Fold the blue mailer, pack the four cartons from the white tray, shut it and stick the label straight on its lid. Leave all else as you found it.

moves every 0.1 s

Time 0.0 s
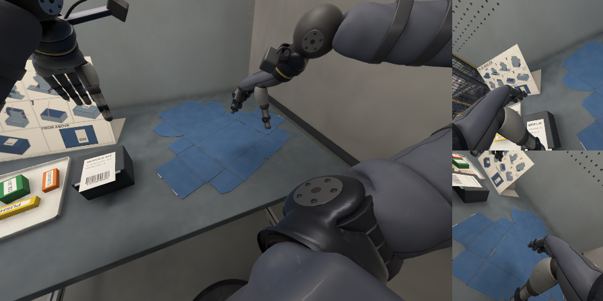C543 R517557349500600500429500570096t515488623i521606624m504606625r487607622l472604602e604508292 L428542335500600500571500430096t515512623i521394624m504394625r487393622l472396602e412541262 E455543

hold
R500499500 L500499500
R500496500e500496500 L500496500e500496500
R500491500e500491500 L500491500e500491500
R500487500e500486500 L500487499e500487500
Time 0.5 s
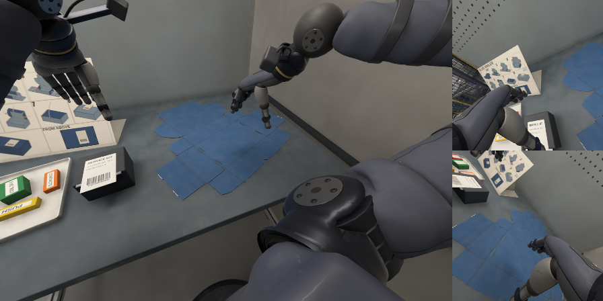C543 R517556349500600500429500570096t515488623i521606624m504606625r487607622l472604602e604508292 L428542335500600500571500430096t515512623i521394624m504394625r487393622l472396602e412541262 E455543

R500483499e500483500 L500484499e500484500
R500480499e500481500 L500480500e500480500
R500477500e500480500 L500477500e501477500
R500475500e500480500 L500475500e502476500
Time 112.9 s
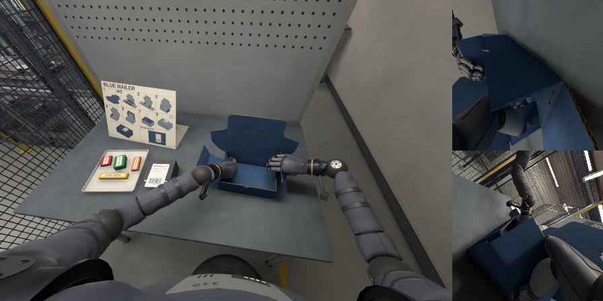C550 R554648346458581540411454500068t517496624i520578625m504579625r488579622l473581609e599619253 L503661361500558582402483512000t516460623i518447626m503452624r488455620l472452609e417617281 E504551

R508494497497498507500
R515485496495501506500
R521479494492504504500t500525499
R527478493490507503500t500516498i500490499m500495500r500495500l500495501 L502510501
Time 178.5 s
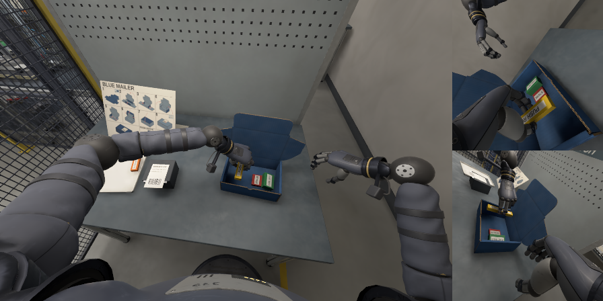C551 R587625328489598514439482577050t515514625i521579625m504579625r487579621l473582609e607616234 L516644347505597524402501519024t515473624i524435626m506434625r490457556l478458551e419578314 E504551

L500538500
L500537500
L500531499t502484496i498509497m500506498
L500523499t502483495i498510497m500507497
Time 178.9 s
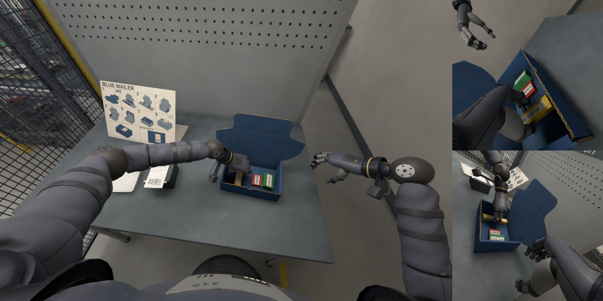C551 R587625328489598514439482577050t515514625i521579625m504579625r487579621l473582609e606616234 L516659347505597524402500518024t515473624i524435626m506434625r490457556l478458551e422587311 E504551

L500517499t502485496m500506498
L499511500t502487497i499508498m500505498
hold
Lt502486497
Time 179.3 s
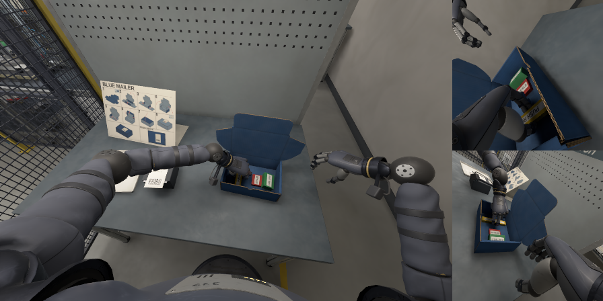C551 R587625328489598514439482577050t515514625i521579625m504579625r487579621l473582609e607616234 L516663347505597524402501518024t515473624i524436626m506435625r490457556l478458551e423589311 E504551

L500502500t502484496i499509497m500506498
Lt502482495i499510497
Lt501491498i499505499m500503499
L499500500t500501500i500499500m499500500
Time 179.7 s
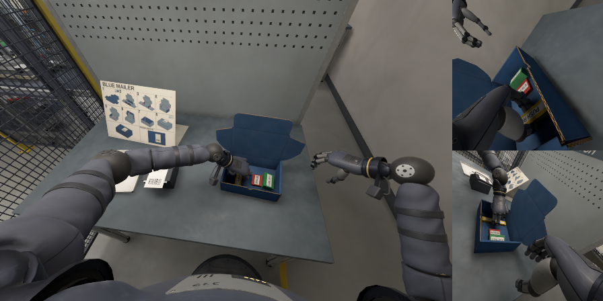C551 R587625328489598514439482577050t515514625i521579625m504579625r487579621l473582609e606616234 L516663347505597524402501518024t515474625i524436626m507435625r490457556l478458551e423589311 E504551

L499499500t500502500i500498500m500498500
L500498500t500502500i500497500m500497500
L500490500t500503500i500496500m500496500
L500477500t500506500i500492500m500493500r500501502l500501501e495485506
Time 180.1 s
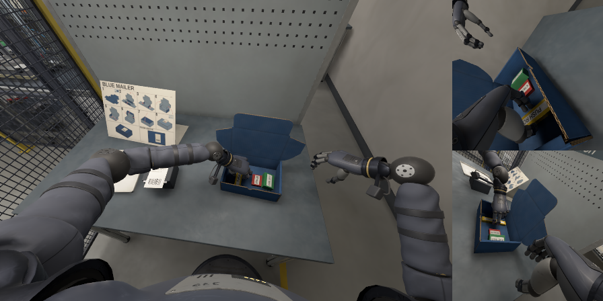C551 R587625328489598514439482577050t515514625i521579625m504579625r487579621l473582609e606616234 L516660347505597524402501518031t515477625i524432626m506431625r490457556l478458551e423588311 E504551

L500463500t500504500m500495500r501503503l501502505
L499451500r500502506l500501504
L489452501499497500500r500501504l501502504
L473461504499491500500l500501504
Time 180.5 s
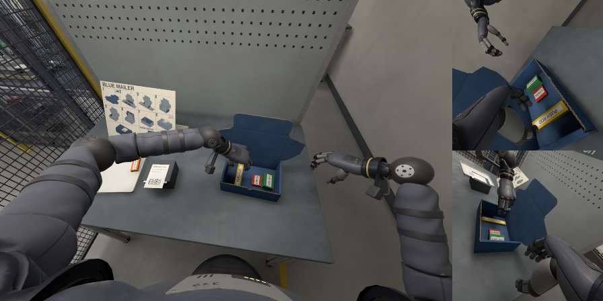C551 R587625328489598514439482577050t515514625i521579625m504579625r487579621l473582609e606616234 L512641348504597524401501514040t515480625i524426626m507427625r490460561l478461556e416579313 E504551

L458476506498486499500r500499504l501501504
L448490507498482498500l500499503e456488481
L444499508498481498500r500500502l501500502
L443500509497481498500r500500502
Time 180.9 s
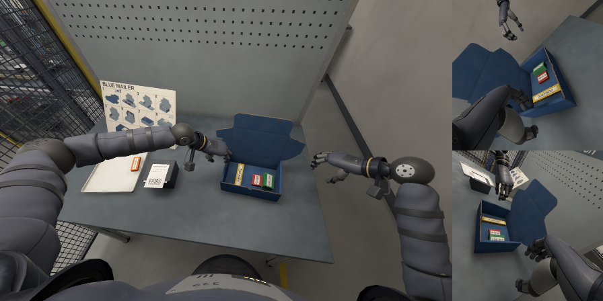C551 R587625328489598514439482577050t515514625i521579625m504579625r487579621l473582609e607616234 L490636351501598522401504487040t515481625i524426626m507427625r490459565l479461559e399573305 E504551

L444501508497480498500
L444501508498480498500r500501501
L444502508498478498500
L444504509497476498500
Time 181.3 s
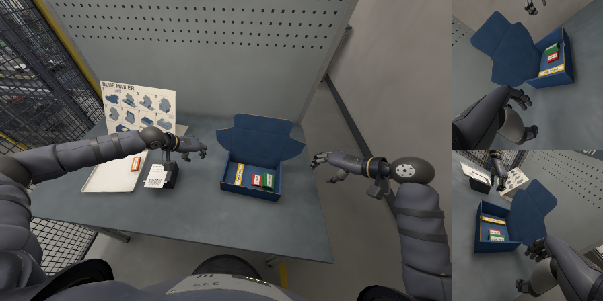C551 R587625328489598514439482577050t515514625i521579625m504579625r487579621l473582609e607616234 L464636354498598518411506455040t515481625i524426626m507427625r490460566l479461560e383571292 E504551

L444506509497475497500
L444506509497474497500e481493474
L444507508497473498500e484492477
L444507509497473498500
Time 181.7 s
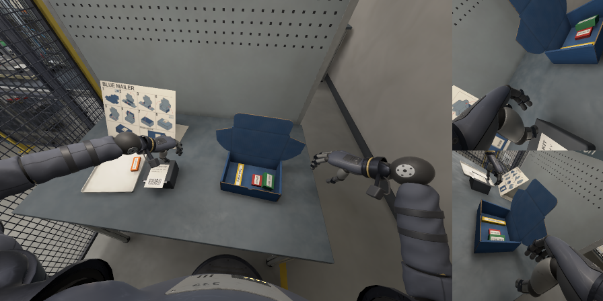C551 R587625328489598514439482577050t515514625i521579625m504579625r487579621l473582609e607616234 L439639358496599511436506423040t515481625i524426626m507427625r490460566l479461560e374568280 E504551

L444506509497473498500
L444506508497473498500
L443506509497474498500
L443506509497474497500
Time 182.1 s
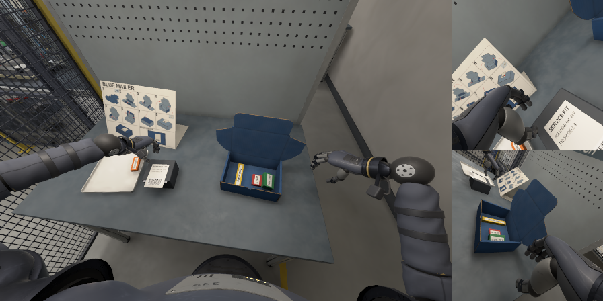C551 R587625328489598514439482577050t515514625i521579625m504579625r487579621l473582609e607616234 L414642361497600505472504404040t515481625i524426626m507427625r490460566l479461560e370566272 E504551

L444506509498473498500
L446506508498474498500
L453505507498478498500
L465504505498483499500
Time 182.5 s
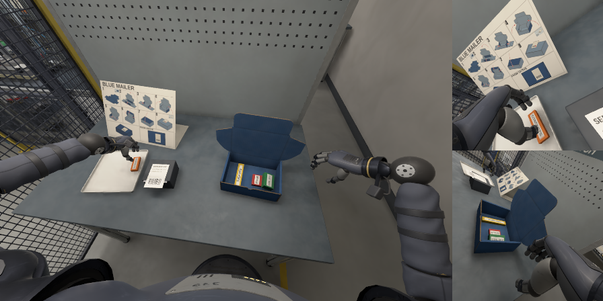C551 R587625328489598514439482577050t515514625i521579625m504579625r487579621l473582609e607616234 L392645364500600501509501400040t515481625i524426626m507427625r490460566l479461560e369566269 E504551

L479502503499490500500
L491501501500496500500
hold
hold
L501502500t500504500i500497500m500496500
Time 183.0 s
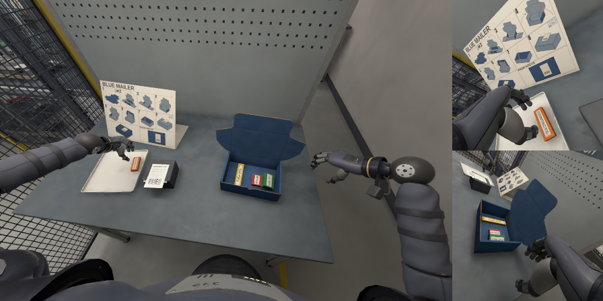C551 R587625328489598514439482577050t515514625i521579625m504579625r487579621l473582609e607616234 L388645365500600501515501401040t515481625i524426626m507427625r490460566l479461560e369566269 E504551

L501505500t500512500i500488500m500487500e501499503
L500507500t500520500i500480500m500480500
L500506501t501522500i500475499m500475500
L500508500t501518499i500481499m500480500
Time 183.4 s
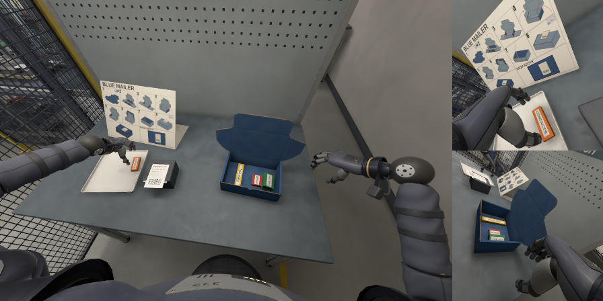C551 R587625328489598514439482577050t515514625i521579625m504579625r487579621l473582609e607616234 L388648365500600501515501401078t515499625i524406626m507407625r490460566l479461560e370566270 E504551

L500510500t500512499
L500511499
L500511500
L500510500
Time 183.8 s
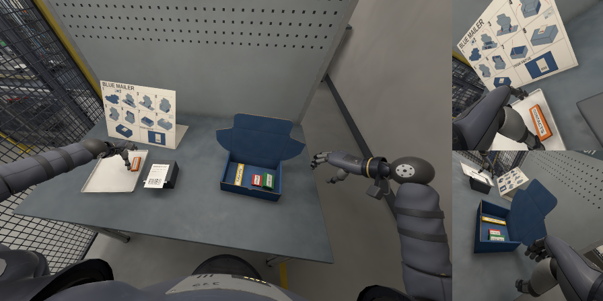C551 R587625328489598514439482577050t515514625i521579625m504579625r487579621l473582609e607616234 L388652365500600501515501401096t515511623i524395625m507395625r490460566l479461560e370568272 E504551

L501510500
L500509500
L500508500
L500507500
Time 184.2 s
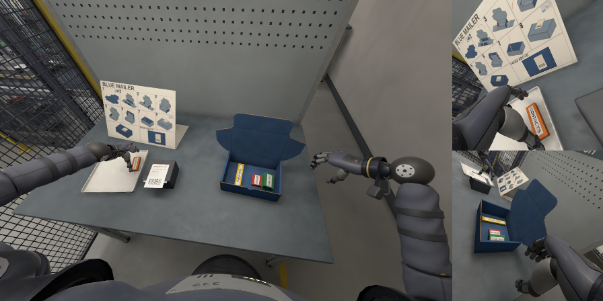C551 R587625328489598514439482577050t515514625i521579625m504579625r487579621l473582609e607616234 L388657365500600501515501401096t515511623i524395625m507395625r490460566l479461560e371570272 E504551

L500506500
L500505499
L500505499
L500505500
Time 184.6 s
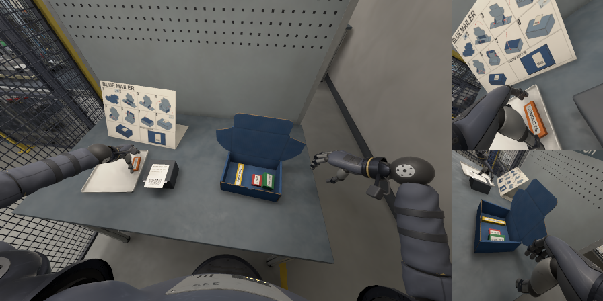C551 R587625328489598514439482577050t515514625i521579625m504579625r487579621l473582609e607616234 L388659365500600501515501401096t515511623i524395625m507395625r490460566l479461560e372572273 E504551

L500505501
L500506500
L500506500
L500505500
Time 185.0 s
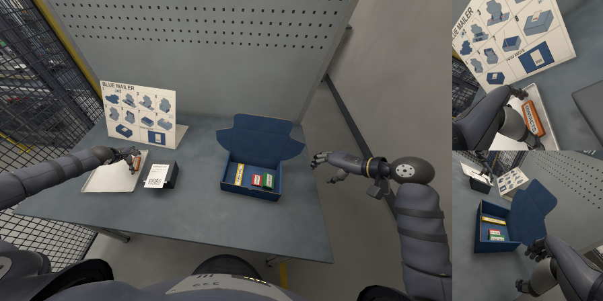C551 R587625328489598514439482577050t515514625i521579625m504579625r487579621l473582609e607616234 L388662365500600501515501401096t515511623i524395625m507395625r490460566l479461560e373573274 E504551

L500505500
L500504500
L500503500
L500502500
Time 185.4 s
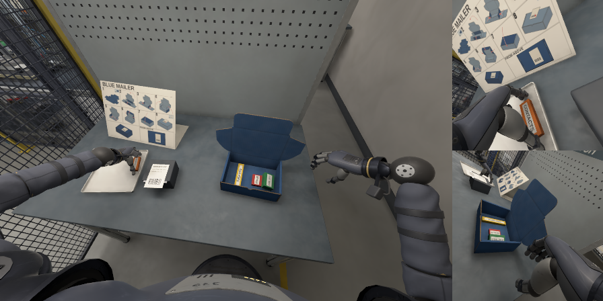C551 R587625328489598514439482577050t515514625i521579625m504579625r487579621l473582609e607616234 L388663365500600501515501401096t515511623i524395625m507395625r490460566l479461560e373574274 E504551

hold
hold
Lt500493501i499506500m500505500
hold
Li500506500m500505500
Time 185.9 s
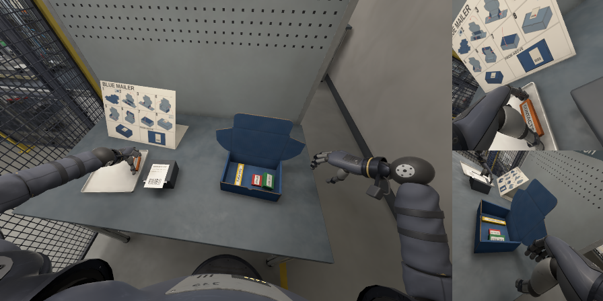C551 R587625328489598514439482577050t515514625i521579625m504579625r487579621l473582609e607616234 L388664365500600501515501401093t515507624i523401625m507397625r490460566l479461560e373574274 E504551

Li500506500m500506500
Li500507500m500506500
Lt500502500i500506500m500506500
Lt500504499i500506500m500506500
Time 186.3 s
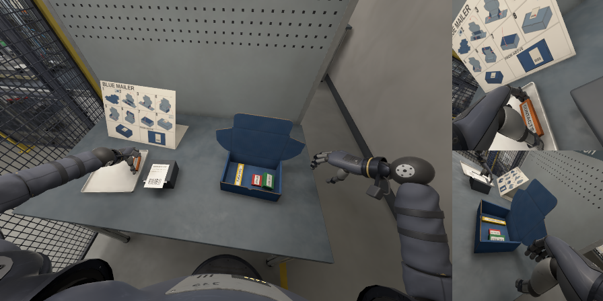C551 R587625328489598514439482577050t515514625i521579625m504579625r487579621l473582609e606616234 L388664365500600501515501401085t515505625i523408625m507403625r490460566l479461560e373574274 E504551

L500501500i500506500m500506500
Li500506500m500506501
Li500506500m500506501
Li500506500m500506500
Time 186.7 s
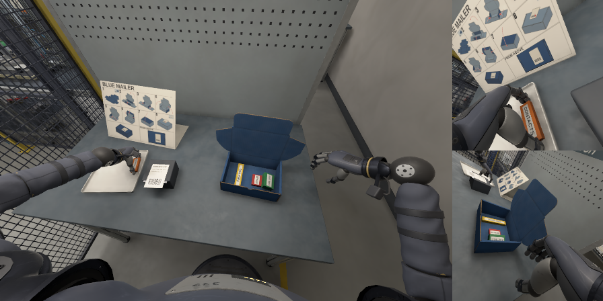C551 R587625328489598514439482577050t515514625i521579625m504579625r487579621l473582609e606616234 L388663365500600501515501401083t514508624i524414625m507408625r490460566l479461560e373574274 E504551

L500501499499500500500i500500501m500505500
Li500499500m500505500
Lm500505501
Lm500505501
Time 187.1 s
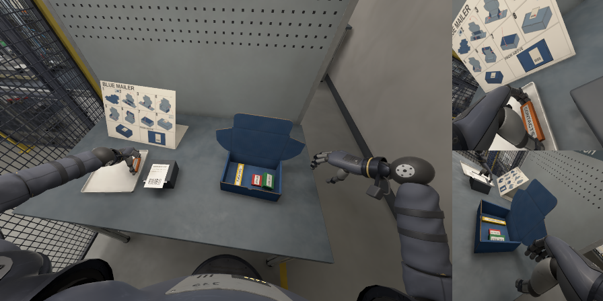C551 R587625328489598514439482577050t515514625i521579625m504579625r487579621l473582609e606616234 L388663365500600501515501401080t514509624i524415625m507413625r490460566l479461560e373574274 E504551

Lm500505500
Lm500505500
Lt501492502i500503501m500502500
Lt500485502i500506500m500504499r500499498l500499498
Lt500479503i499509500m499508499r500500497l501500497
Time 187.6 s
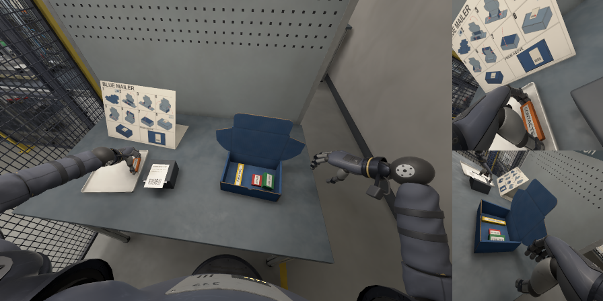C551 R587625328489598514439482577050t515514625i521579625m504579625r487579621l473582609e606616234 L388663365500600501515501401077t515507624i524415626m507415625r490460565l479461559e373574274 E504551

L500494500t500480502i499510499m499509498r500500497
L500480500m500510498r500500497l501500497
L503463500r500500497
L510452498m500510499r500500497l500500498
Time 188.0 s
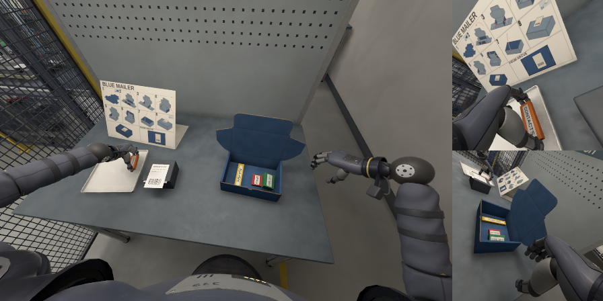C551 R587625328489598514439482577050t515514625i521579625m504579625r487579621l473582609e607616233 L389655365500600500515500401076t515505624i523415625m507415625r490460561l479461556e371570272 E504551

L524456496500502500500r500500497l500500498
L541471494500504500500
L553485492499505500500r500499497l500499498e503499508
L558492492499505500500e506503513
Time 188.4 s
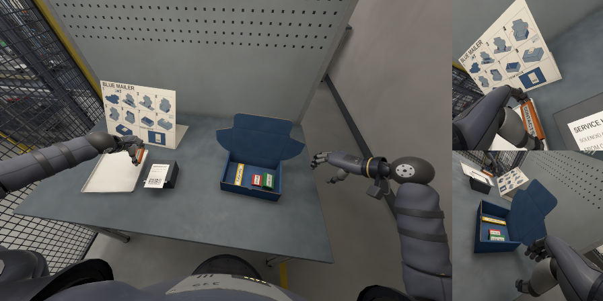C551 R587625328489598514439482577050t515514625i521579625m504579625r487579621l473582609e607616234 L405641362500600500510500400076t515506624i523416625m506415625r490460558l479460553e370566271 E504551

L558495492500505500500
L558496491500505499500r499499499l500499499
L558496490500505499500
L558496491500506500500
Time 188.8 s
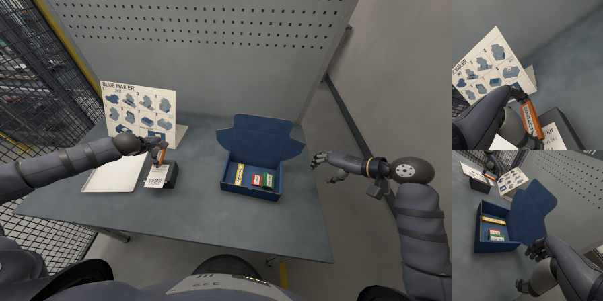C551 R587625328489598514439482577050t515514625i521579625m504579625r487579621l473582609e607616234 L431639359500600501502501400076t515506624i523416625m506415625r490459557l478459552e375571279 E504551

L558495492499506500500r500498499l500499499
L558495492499505500500e523513527
L558496491500505500500e526513528
L558496491500505500500e529515527
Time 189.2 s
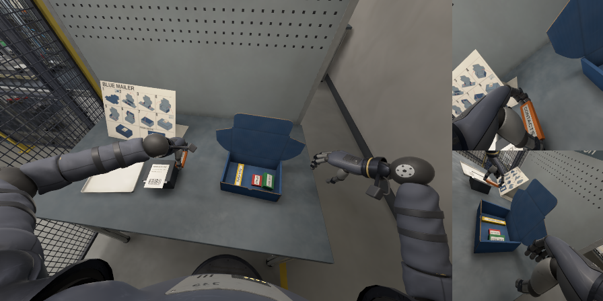C551 R587625328489598514439482577050t515514625i521579625m504579625r487579621l473582609e607616234 L456637355500600500494500400076t515506624i523416625m506415625r490457556l478458551e385578290 E504551

L557497490500505500500e534516527
L558499491500504500500e537515526
L558501491500504500500e541515525
L558502491500504500500e544515522
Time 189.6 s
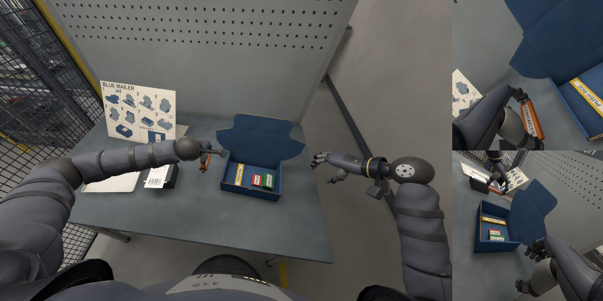C551 R587625328489598514439482577050t515514625i521579625m504579625r487579621l473582609e607616234 L482637351500600500487500401076t515506624i523416625m506415625r490457556l478458551e401585302 E504551

L557502491500504500500e546513520
L558503491500504500500e548512517
L557503491500504500500e550510514
L556502491500503499500e549508511
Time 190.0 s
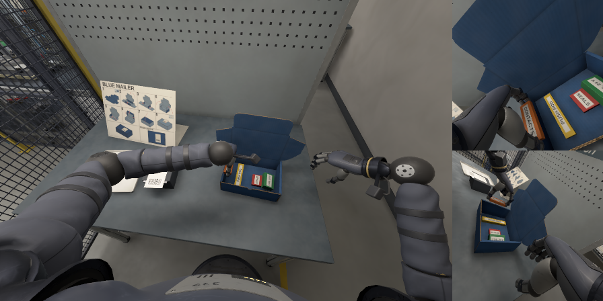C551 R587625328489598514439482577050t515514625i521579625m504579625r487579621l473582609e606616234 L508638347499600500481500402076t515506624i523416625m506415625r490457556l478458551e423590310 E504551

L548501492501503499500t499482502e543505507
L536501494
L522501496500501500500
L509501498
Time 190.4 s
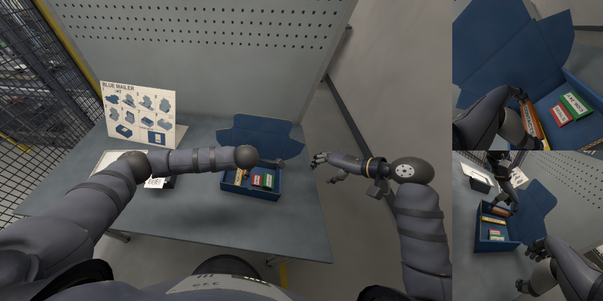C551 R587625328489598514439482577050t515514625i521579625m504579625r487579621l473582609e606616234 L524639345500600500479500402076t514505624i523416625m506415625r490457556l478458551e438592312 E504551

hold
hold
hold
hold
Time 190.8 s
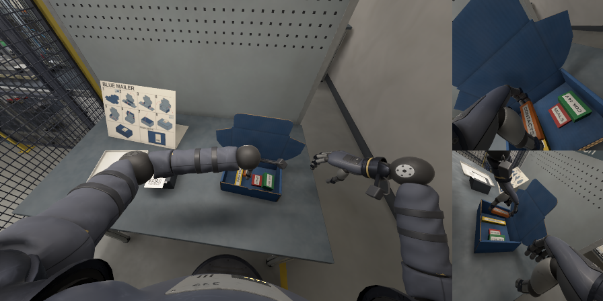C551 R587625328489598514439482577050t515514625i521579625m504579625r487579621l473582609e607616234 L525639344500600500478500402076t514505624i523416625m506415625r490457556l478458551e439592312 E504551

L501513503500498500500
L502527505500495500500
L502535503
L501538501t501482502e504512492
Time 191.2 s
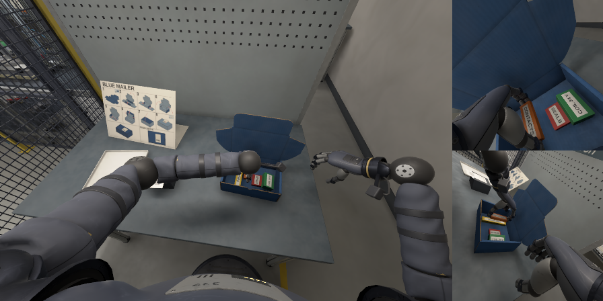C551 R587625328489598514439482577050t515514625i521579625m504579625r487579621l473582609e606616234 L526649346500600500483500401076t514505624i523416625m506415625r490457556l478458551e441596309 E504551

L500535500e503510493
L500527500e503509494
L500520500
L499515500
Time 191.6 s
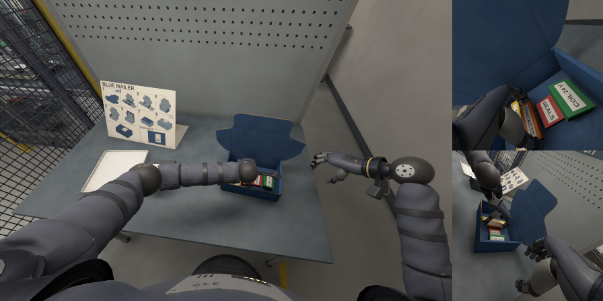C551 R587625328489598514439482577050t515514625i521579625m504579625r487579621l473582609e607616234 L526662346500600500483500401076t514506624i523416625m506415625r490457556l478458551e442600307 E504551

L499508500
hold
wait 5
L499500500
hold
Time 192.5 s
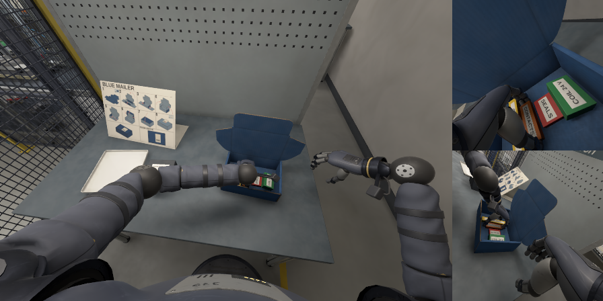C551 R587625328489598514439482577050t515514625i521579625m504579625r487579621l473582609e606616234 L525664346500600500483500402076t514506624i523416625m506415625r490457556l478458551e442601306 E504551

hold
hold
L498500501500499500500 B499500499
R501500499 L496500503t502483502m500509499 B498500495
R504500496500501500500 L495500504500499500500 B496500489
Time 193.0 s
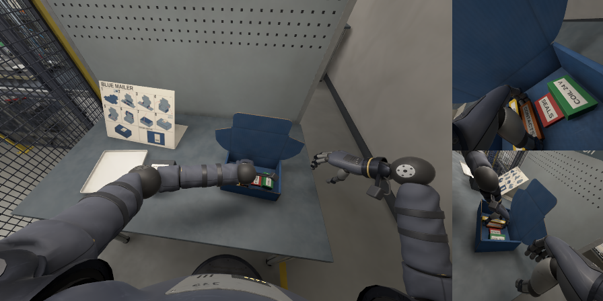C551 R588625327489598514439482577050t515514625i521579625m504579625r487579621l473582609e607616234 L524664347500600500484500401076t515506624i523416625m506415625r490457556l478458551e442601306 E504551

R507499493500502500500 L496500506500499500500 B495500485
R507499493500502500500 L496500506500499500500 B494500483
R505500496 L494500506500498500500 B494500484
L491500506500498500500 B495500487
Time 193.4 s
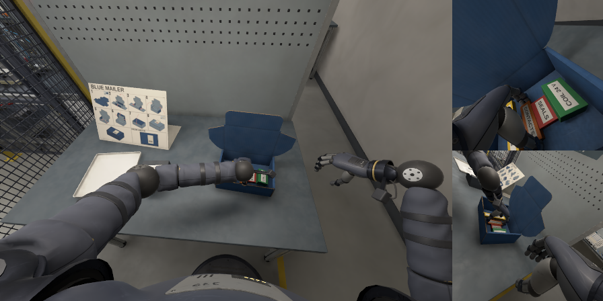C551 R590625326489598514441482579050t515514625i521579625m504579625r487579621l473582609e607616232 L521664350500600500486500401076t515506624i523416625m506415625r490457556l478458551e440601306 E504551

R498501502 L490500506500498500500t499483502 B497500491
R494501505499499500500 L490500504500498500500
R493500506499498500500 L491500502500498500500
R494499506 L493500501
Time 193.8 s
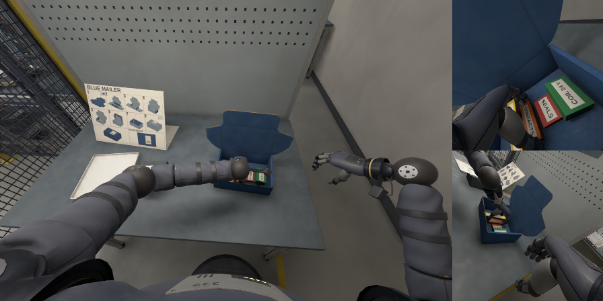C551 R588625327489598513439483578050t515514625i521579625m504579625r487579621l473582609e607615233 L518664351500600501489501401076t514506624i523416625m507415625r490457556l478458551e438601306 E504551

R495500503500499500500 L494500501500499500500
L497500500
hold
hold
L500500500
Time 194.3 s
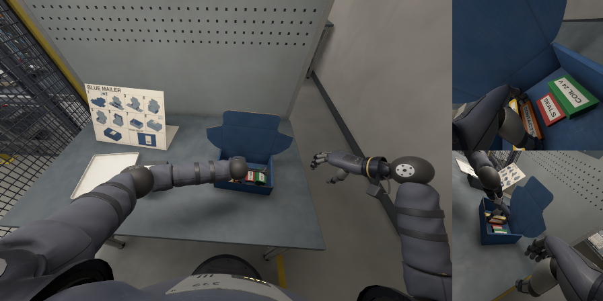C551 R587625328489598513439483577050t515514625i521579625m504579625r487579621l473582609e607616234 L517664351500600501490501401076t514506624i523416625m507415625r490457556l478458551e437601306 E504551

Rt500501500i500499500m500499500r500499500 Lt500484502
R496497502500502500500t500505500i500495500m500495500r500495500l500496500 Lt500492502i500504500m500504500
R491492506501505500500 L500498500t500501500i500499500m500499500
R486486510502508500500t500505500i500495500m500495500r500495500l500496500 L500497500t500501500i500498500m500498500
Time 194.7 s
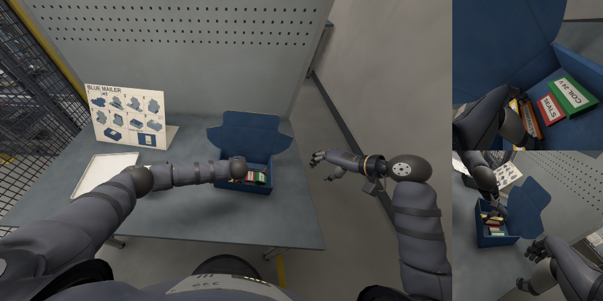C551 R585623330489598515443482580042t515518625i521575625m504575625r487575621l473579609e606616235 L517663351500600501490501401079t514508624i524415625m507414626r490457556l478458551e436601306 E504551

R481482513503510500500t500504500i500496500m500497500r500497500l500496500 L499497500t500502500i500497500m500497500
R478479516504512500500t500508498i500496499l500496500 L499489500t500503500i500496500m500496500
R475477517504513500500t500502500i500499500m500499500 L500475500t501504499i500488500m500488500r500502502l500501502
R474477518504513500500t500509498i500495499m500497499 L500461500m500487499r500503504l501502503
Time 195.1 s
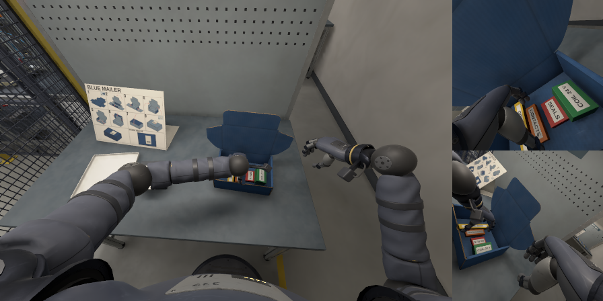C551 R575613337493597522459477588034t515523624i521571625m504572625r488573621l473575609e602618242 L517655351500600501490501401091t514511623i524406626m507406626r490458557l478459552e435599307 E504551

R475477518504513500500t500498501i500501501m500499500e481506530 L499451500500501500500t501499500i500492500r500502506l501502506e494481513
R475477518503514500500 L496454499500507501500t500496501i500496500m500496500l500500504e487478513
R474476518503514500500 L491464498501516501500r500500503l500500503e477478509
R474476518504514500500i500501500m500501500 L486477497501524501500r500500502l500500502
